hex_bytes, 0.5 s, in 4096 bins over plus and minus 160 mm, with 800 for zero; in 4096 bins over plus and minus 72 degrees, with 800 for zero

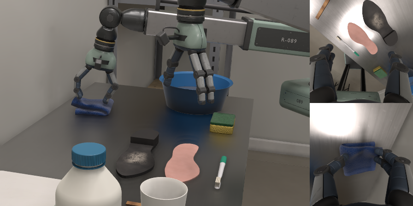R -169 405 1345, -20 98 -1, -98 -20 -4, 61, tips 0 -40 145, 12 39 146, -12 38 146. L 81 272 996, 0 100 0, -52 0 85, 126, tips 0 75 145, 12 -74 147, -12 -74 147. Camera 462, 1 30 95, 100 -4 0

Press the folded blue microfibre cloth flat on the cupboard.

7FE7CF8E58008008008338008008008008008008008008007FD7FD7FE800800800000800800800800800800800800800
